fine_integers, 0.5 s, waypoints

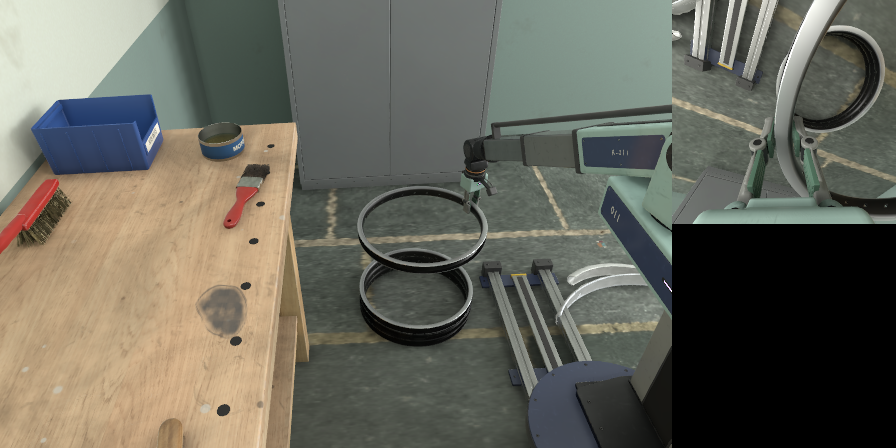R 224 -730 425, 0 1 -100, 91 42 0, 20. Camera 658 697 1523, 2 -78 -62, -100 3 -6
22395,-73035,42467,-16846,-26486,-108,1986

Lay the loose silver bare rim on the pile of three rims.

22620,-78079,21310,-16900,-26604,-416,0
